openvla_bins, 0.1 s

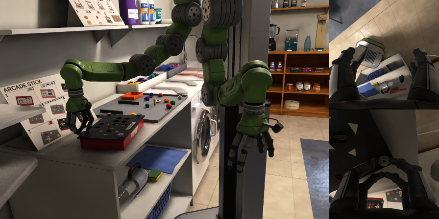R -348 90 1145, 4 96 29, -63 25 -73, 19, tips 19 -17 146, 18 18 146, -18 7 142, -18 -6 143. L 266 150 839, 5 95 29, -81 21 -55, 126, tips 18 74 147, 18 -74 147, -18 -74 147, -18 74 147. Base. Camera 477, -5 -96 -29

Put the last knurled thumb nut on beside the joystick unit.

131 127 129 130 166 140 9 128 128 128 128 128 128 128 128 128 128 128 128 128 128 128 128 128 128 255 128 128 128 128 128 128 128 128 128 128 128 128 128 128 128
